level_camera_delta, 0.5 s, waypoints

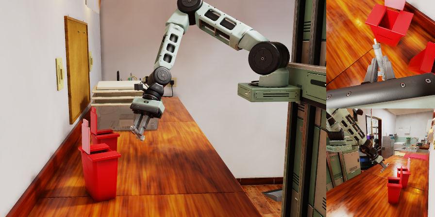R -89 309 1195, -34 77 -54, -89 -8 44, 14. Camera 494, 0 19 98, 100 0 0

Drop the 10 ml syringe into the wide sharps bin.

R419461421450518524486
